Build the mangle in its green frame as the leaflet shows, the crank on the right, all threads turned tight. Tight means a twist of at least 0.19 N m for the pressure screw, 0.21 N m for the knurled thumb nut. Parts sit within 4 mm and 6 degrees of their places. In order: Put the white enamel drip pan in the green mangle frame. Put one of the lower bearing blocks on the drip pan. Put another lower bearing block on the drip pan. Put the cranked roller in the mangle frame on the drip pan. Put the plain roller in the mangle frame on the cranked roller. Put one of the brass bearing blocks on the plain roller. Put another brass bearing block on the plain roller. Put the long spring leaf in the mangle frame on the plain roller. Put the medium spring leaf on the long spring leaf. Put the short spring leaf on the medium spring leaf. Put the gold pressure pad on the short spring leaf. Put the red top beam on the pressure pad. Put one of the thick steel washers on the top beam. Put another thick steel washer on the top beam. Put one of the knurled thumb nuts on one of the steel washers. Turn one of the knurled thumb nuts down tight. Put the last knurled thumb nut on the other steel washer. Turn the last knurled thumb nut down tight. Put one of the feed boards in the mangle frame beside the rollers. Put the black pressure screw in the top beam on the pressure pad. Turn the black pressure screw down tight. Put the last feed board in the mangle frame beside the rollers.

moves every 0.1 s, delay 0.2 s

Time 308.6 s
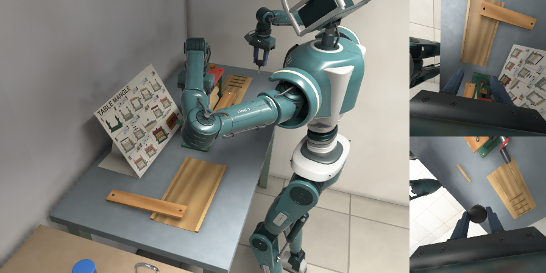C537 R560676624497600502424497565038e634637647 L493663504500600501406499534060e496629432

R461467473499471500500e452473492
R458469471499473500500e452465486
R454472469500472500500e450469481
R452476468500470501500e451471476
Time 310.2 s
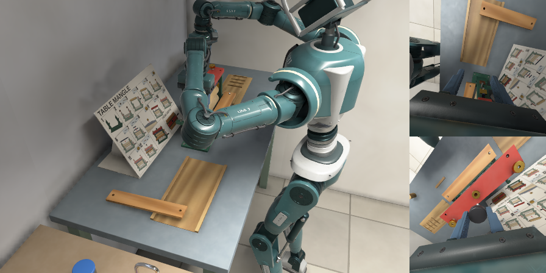C537 R497657582497600500425498434038e564618615 L493662504500600501406499534060e496629432

hold
hold
R505503495
R509507490500501499500
R509511490
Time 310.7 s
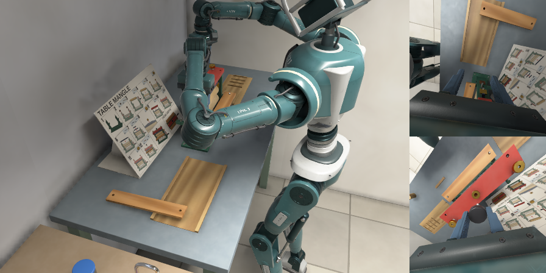C537 R497657582497600500425498434038e565618615 L493663504500600501406499534060e496629432

R507513493
R504510496
R502507499
R500504500
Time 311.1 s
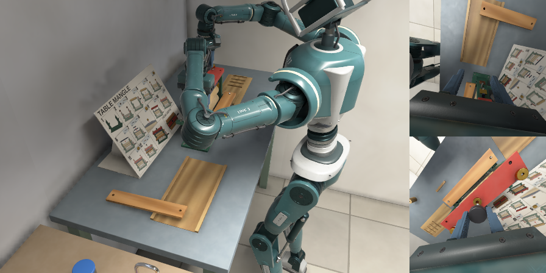C537 R501661578498600500424499435038e565620617 L493663504500600501406499534060e496629432

R500503500
hold
hold
hold
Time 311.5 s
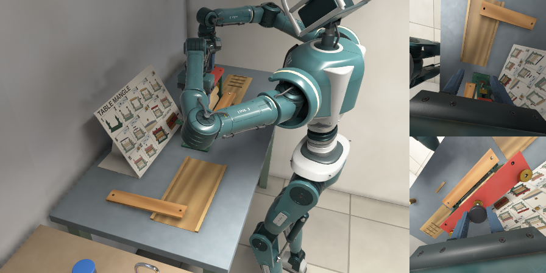C537 R501663578498600500424499435038e565621617 L493663504500600501406499534060e496629432

R500503500
R500506500
R500509500
R499510500
R499508500
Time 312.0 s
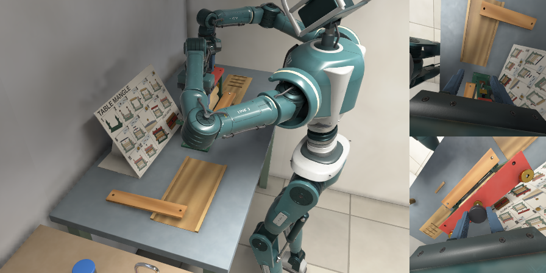C537 R501665577498600500424499435038e565622617 L493663504500600501406499534060e496629432

R500506499
R500504499
R500502500
hold
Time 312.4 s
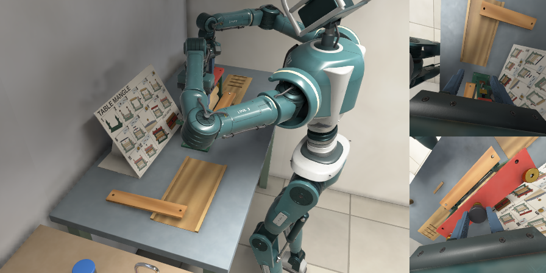C537 R501668577498600500424499435038e565624618 L493663504500600501406499534060e496629432

hold
R500501500500522500500
R500501500500543500500
R500501500500550500500
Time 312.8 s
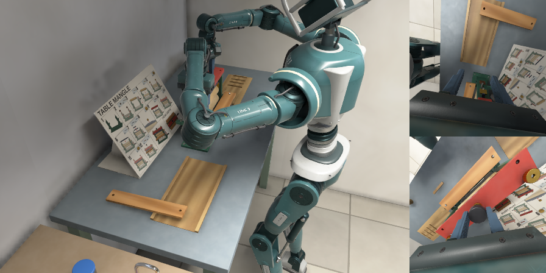C537 R501669577498600500421499438038e565624618 L493663504500600501406499534060e496629432

R500501500500551500500
R500501500500552500500
R500501500501551500500
R500501500500551500500e501492499
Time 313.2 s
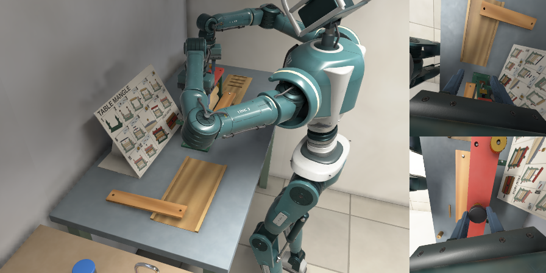C537 R501669577498600500400498509038e565623618 L493663504500600501406499534060e496629432

R500501500500552500500
R500501500500552500500
R500501500500551500500
R500501500500552500500
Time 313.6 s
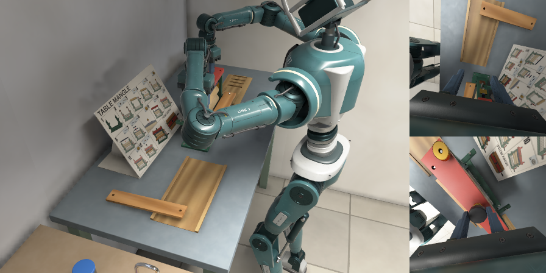C537 R501669577498600500435499576038e566620617 L493662504500600501406499534060e496629432

R500501500500551499500
R500501500500551499500
R500500500500551500500
R500500500500552500500
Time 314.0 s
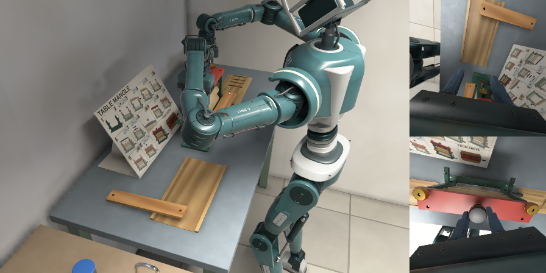C537 R501669577498600500506500600038e566618617 L493663504500600501406499534060e496629432

R500500500500551500500
R500500499500551500500
R500500499500552500500e501490496
R500500499500551500500
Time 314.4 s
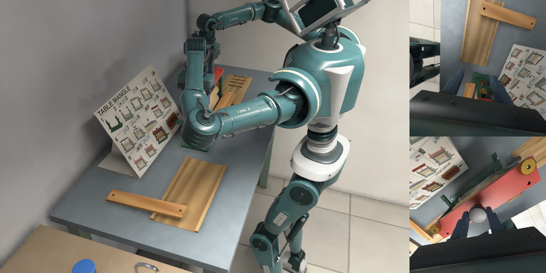C537 R501669577498600500574502567038e567616617 L493663504500600501406499534060e496629432

R500500499500551500500
R500500499500551500500
R500500499500552500500
R500500499500552499500
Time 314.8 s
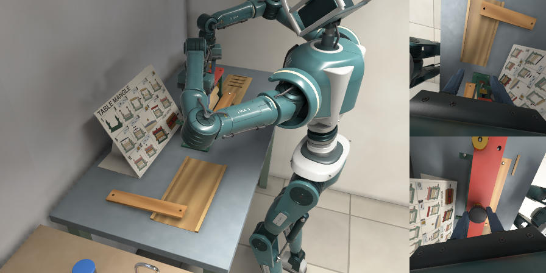C537 R501669577498600500600502497038e567612615 L493662504500600501406499534060e496630432

R500500499500547499500
R500500499500529500500
R500500499500510500500
hold
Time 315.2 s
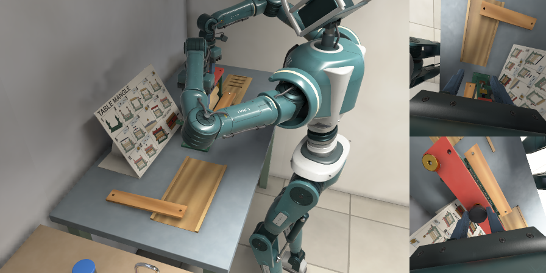C537 R501669578498600500574502432038e568608614 L493662504500600501406499534060e496629432

hold
R500500499499500500510
hold
R500500501500500500500
